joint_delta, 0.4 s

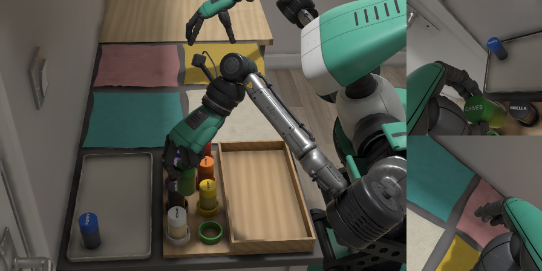R joints 148 77 -75 120 -87 98 -137, 498 -283 161, 0 0 -100, 100 0 0, 96, tips 15 -12 123, 21 106 124, 4 106 125, -13 107 122, -28 104 102. L joints 152 52 -89 102 80 -106 73, 590 246 173, 1 0 -100, -85 -52 -1, 30, tips 15 -24 124, 24 -70 125, 7 -70 125, -10 -43 56, -22 -42 51. Torso joints 34. Base. Camera 617 1008 863, -6 -78 -63, -100 7 1

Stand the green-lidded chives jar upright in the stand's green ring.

R500500500500500501500500 L509608503606508474516485t502479494i498512497m500510496r500500500l501500501 B500500500
